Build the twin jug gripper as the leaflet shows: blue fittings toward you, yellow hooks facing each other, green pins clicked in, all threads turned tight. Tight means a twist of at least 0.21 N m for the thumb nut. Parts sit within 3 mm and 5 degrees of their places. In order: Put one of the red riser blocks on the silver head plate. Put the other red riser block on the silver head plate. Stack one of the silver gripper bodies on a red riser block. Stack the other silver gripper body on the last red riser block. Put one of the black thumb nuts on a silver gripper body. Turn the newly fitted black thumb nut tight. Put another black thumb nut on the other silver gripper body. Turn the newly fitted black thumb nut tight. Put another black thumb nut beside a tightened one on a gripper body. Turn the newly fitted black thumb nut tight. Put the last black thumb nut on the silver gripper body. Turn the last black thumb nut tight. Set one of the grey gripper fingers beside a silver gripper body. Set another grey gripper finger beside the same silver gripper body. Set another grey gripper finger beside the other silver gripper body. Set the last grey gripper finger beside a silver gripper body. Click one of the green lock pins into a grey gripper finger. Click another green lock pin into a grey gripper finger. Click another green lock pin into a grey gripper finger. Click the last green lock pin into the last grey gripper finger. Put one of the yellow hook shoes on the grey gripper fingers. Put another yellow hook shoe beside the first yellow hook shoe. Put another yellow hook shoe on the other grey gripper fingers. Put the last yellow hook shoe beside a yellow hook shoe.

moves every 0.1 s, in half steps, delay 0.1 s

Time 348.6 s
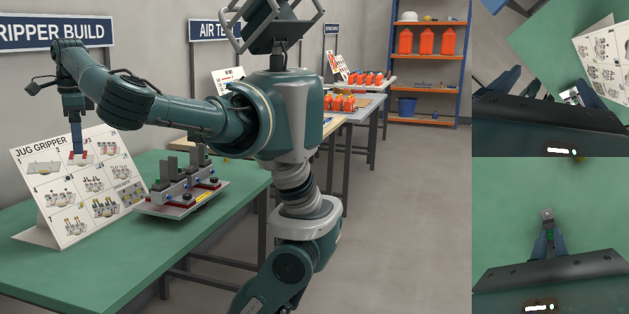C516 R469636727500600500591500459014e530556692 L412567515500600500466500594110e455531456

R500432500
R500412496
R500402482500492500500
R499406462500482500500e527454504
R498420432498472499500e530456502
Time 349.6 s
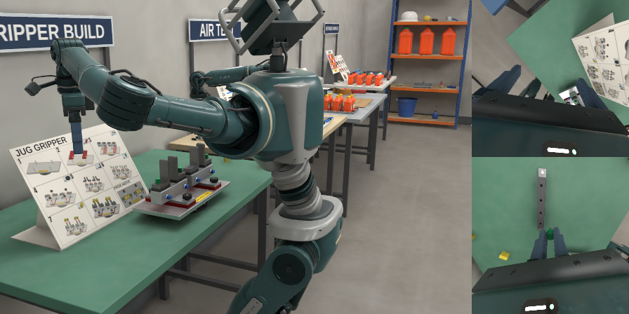C516 R468601703499600501600501493014e543540693 L412567515500600500466500594110e455532456

R497468391498454499500
R497470389498454499500
R497472389498454499500e477478493
R497474389500454500500e470474489
R497476391500454500500e462478487
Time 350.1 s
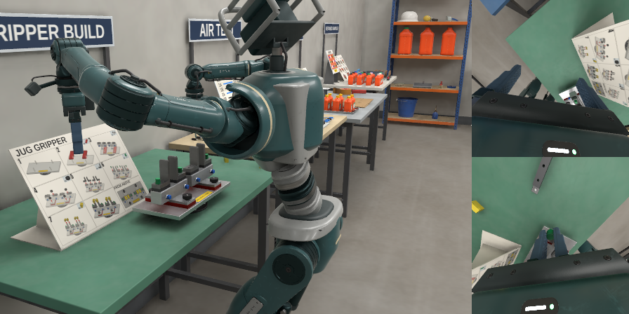C516 R467593677500600500595500530014e540536692 L412567515500600500466500594110e455531456

R497478391498454499500e456480485
R497480389498452499500e449478481
R497482389499452502500e445474475
R497484389497454501500
R497488391498454499500
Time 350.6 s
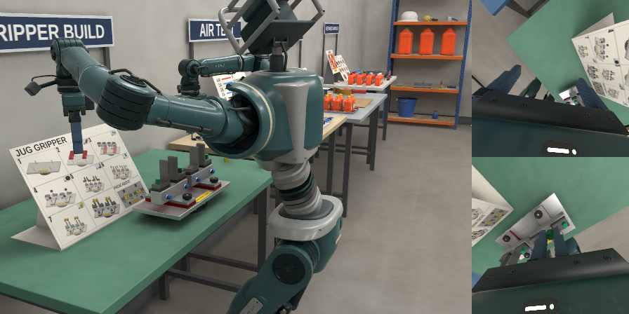C516 R466587645500600501570500571014e528529688 L412567515500600500466500594110e455531456

R496500397498456499500
R498516410500462500500
R500544446499478502500
R499568479
R500570500
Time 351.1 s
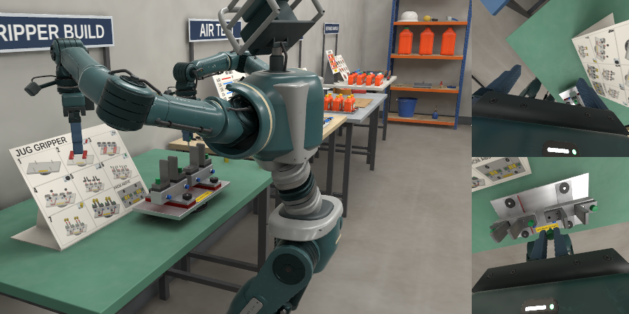C516 R465588621500600501542499591014e512528679 L412567515500600500466500594110e455531456

R499556502
R499536502500500500500
R500522500
hold
hold
